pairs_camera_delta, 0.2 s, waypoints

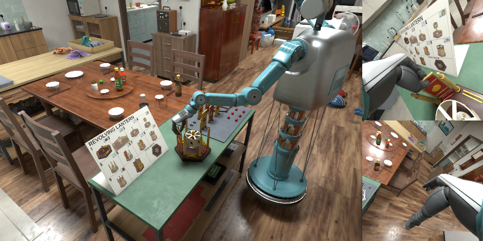R 587 -775 1583, 1 83 55, -62 -43 66, 96, tips 15 -12 123, 21 106 124, 4 106 125. L -16 61 1259, -6 84 53, 90 -18 39, 0, tips 15 -36 124, 21 -51 126, 4 -52 125. Base. Camera 927, 0 -83 -55

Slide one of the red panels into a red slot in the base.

R: position x=+0 y=+0 z=+0 | L: position x=+2 y=+0 z=+3 rotation rx=+0.0 ry=-0.3 rz=+2.2 grip=+1 thumb thumb_x=+2 thumb_y=-14 thumb_z=-5 index index_x=-1 index_y=+9 index_z=-4 middle middle_x=+0 middle_y=+4 middle_z=-2 | base forward=+0 left=+0 turn_left=+0.0
